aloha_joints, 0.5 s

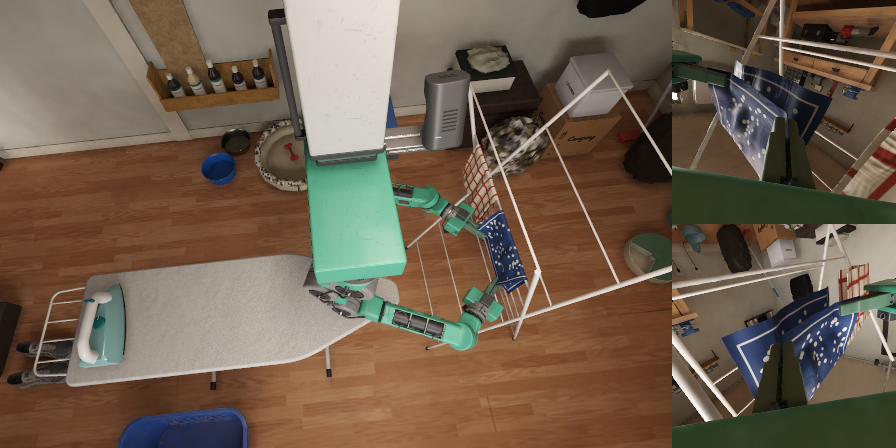R joints 23 -33 40 83 112 -81 -66, 485 -201 925, 70 71 -3, -71 71 3, 2. L joints -20 -22 16 99 88 -29 -71, 487 -52 929, 71 -71 -2, 71 71 -2, 2. Torso joints 605. Base. Camera -41 -525 2108, 0 45 -89, 99 -10 -4
[-0.353, -0.383, 0.273, 1.734, 1.533, -0.509, -1.245, 0.02, 0.408, -0.580, 0.692, 1.443, 1.950, -1.415, -1.145, 0.02, 0.605, 0.000, 0.000, 0.000]

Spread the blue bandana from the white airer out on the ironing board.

[-0.467, -0.796, 0.540, 2.033, 0.888, -0.597, -0.396, 0.00, 0.539, -0.963, 0.838, 1.839, 1.845, -1.639, -0.708, 0.00, 0.607, 0.000, 0.000, 0.000]
